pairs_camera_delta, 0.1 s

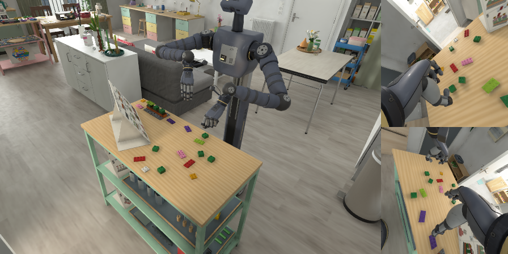R -4 -198 1405, -2 81 58, -1 58 -82, 96, tips 15 -12 123, 21 106 124, 4 106 125, -13 107 122, -28 104 102. L 106 0 1247, -3 82 57, 74 -37 56, 25, tips 16 -19 106, 16 -75 107, 7 -43 74, -10 -40 66, -22 -39 60. Base. Camera 893, 3 -82 -57

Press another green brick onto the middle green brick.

R: position x=+24 y=+49 z=+2 rotation rx=-0.3 ry=-7.8 rz=-5.4 thumb thumb_x=+0 thumb_y=+0 thumb_z=+0 ring ring_x=+0 ring_y=+0 ring_z=+0 | L: position x=+0 y=-1 z=+0 grip=+1 thumb thumb_x=+0 thumb_y=+0 thumb_z=+0 index index_x=+0 index_y=+0 index_z=+0 middle middle_x=+0 middle_y=+0 middle_z=+0 ring ring_x=+0 ring_y=+0 ring_z=+0 little little_x=+0 little_y=+0 little_z=+0 | base forward=+0 left=+0 turn_left=+0.0
